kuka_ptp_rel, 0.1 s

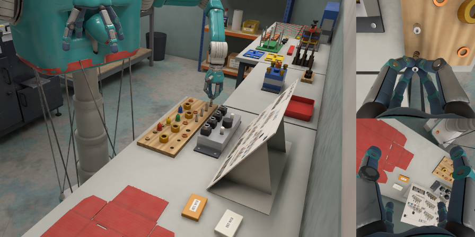R joints 96 60 -63 103 110 -103 -22, 416 -199 1242, 0 0 -100, 0 100 0, 126, tips 0 -73 123, 72 0 123, 0 72 123, -72 0 123. L joints 48 84 -84 113 -106 53 -75, 333 434 870, 1 0 -100, -48 -88 0, 8, tips 0 9 122, 10 0 123, 0 -12 123, -11 0 123. Torso joints 547. Base. Camera 1009 -571 1434, -57 65 -50, 73 68 6

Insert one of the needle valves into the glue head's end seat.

R: PTP_REL {A1 0.03, A2 -0.03, A3 0.00, A4 0.03, A5 0.01, A6 -0.01, A7 0.07}
L: PTP_REL {A1 1.91, A2 -0.71, A3 1.08, A4 -0.32, A5 2.05, A6 2.61, A7 -0.23}
L: GRIP(0.0)
